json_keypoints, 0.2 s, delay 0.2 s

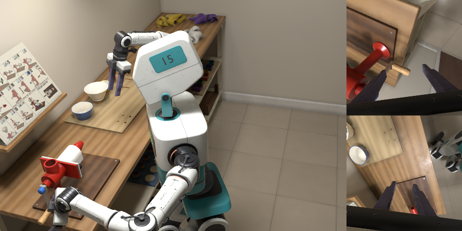R 269 -345 319, 30 0 -96, -48 86 -15, 48. L 578 165 98, 41 -49 -77, 14 87 -48, 106. Base. Camera 242 1307 1264, -12 -82 -56, -98 19 -7
{"right": {"points": [233.1, -345.8, 433.3, 285.0, -375.0, 323.6, 252.1, -315.9, 313.6]}, "left": {"points": [528.0, 223.6, 190.5, 586.5, 219.6, 68.2, 569.1, 110.1, 128.6]}, "base": [0.0, 0.0, 0.000]}

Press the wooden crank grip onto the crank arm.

{"right": {"points": [233.2, -345.8, 433.2, 285.1, -375.1, 323.6, 252.3, -316.0, 313.6]}, "left": {"points": [511.8, 204.1, 190.5, 595.0, 207.4, 83.6, 550.6, 95.0, 119.9]}, "base": [0.2, 0.0, 0.000]}
